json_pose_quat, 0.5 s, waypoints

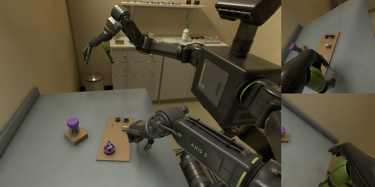R 550 -213 999, 0 0 -100, 100 0 0, 96, tips 15 -12 123, 21 106 124, 4 106 125, -13 107 122, -28 104 102. L 403 128 804, 1 -1 -100, -55 84 -1, 17, tips 16 -25 124, 15 -69 125, 7 -45 63, -10 -42 56, -22 -42 51. Base. Camera 500 518 1272, -18 -83 -53, -98 18 5
{"right": {"position": [0.550, -0.213, 0.999], "rotation": [0.001, -0.707, -0.707, 0.001], "gripper": 0.096, "thumb": [0.015, -0.012, 0.123], "index": [0.021, 0.106, 0.124], "middle": [0.004, 0.106, 0.125], "ring": [-0.013, 0.107, 0.122], "little": [-0.028, 0.104, 0.102]}, "left": {"position": [0.403, 0.128, 0.804], "rotation": [0.003, -0.284, 0.959, -0.004], "gripper": 0.017, "thumb": [0.016, -0.025, 0.124], "index": [0.015, -0.069, 0.125], "middle": [0.007, -0.045, 0.063], "ring": [-0.010, -0.042, 0.056], "little": [-0.022, -0.042, 0.051]}, "base": [0.000, 0.000, 0.000]}

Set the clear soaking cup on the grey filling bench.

{"right": {"position": [0.550, -0.213, 0.998]}, "left": {"rotation": [0.002, -0.285, 0.959, -0.003], "gripper": 0.024, "thumb": [0.016, -0.020, 0.124], "index": [0.015, -0.074, 0.125], "ring": [-0.010, -0.041, 0.056]}}
